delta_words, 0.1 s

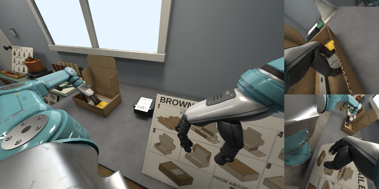R 127 211 93, 12 96 -26, -78 26 58, 40, tips 15 20 125, 21 74 126, 4 75 125. L -345 426 492, 0 100 0, -97 0 26, 50, tips 15 -14 124, 21 -78 125, 4 -79 125. Base. Head 51 35. Camera 1248, 0 58 81, 100 0 0

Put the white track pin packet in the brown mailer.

R right 0 open 1t500500500i500501500m500501500 L up 1 tipaway 0 close 14t500501500i500501500m500501500 E499500
